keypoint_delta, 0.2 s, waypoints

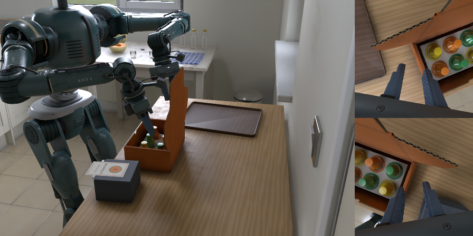R -89 515 1043, 31 94 11, 34 0 -94, 30. L -28 514 1318, 22 94 -24, -72 -1 -69, 30. Base. Camera 1536, 0 42 91, 100 1 0

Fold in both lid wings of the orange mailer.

R511471479477501509502499522 L518472514476500500492500478 B500500500
